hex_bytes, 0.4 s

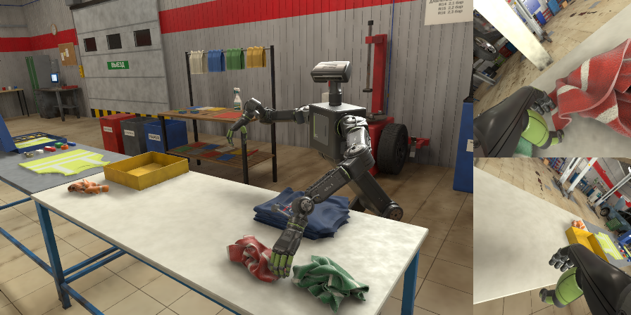R -22 483 1878, -1 100 1, -97 -1 -25, 50, tips 15 14 124, 21 79 125, 4 80 125, -13 80 122, -28 82 109. L 108 710 1022, -4 100 -5, 64 6 77, 45, tips 15 -17 125, 21 -77 125, 4 -77 125, -12 -78 121, -27 -79 109. Base. Camera 729, -2 29 96, 100 6 0

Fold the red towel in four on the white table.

7F57F97FF8008008007A380080080080080080080080080080080080080080080080580F851800800800883800800800800800800800800800800800800800800800800800800
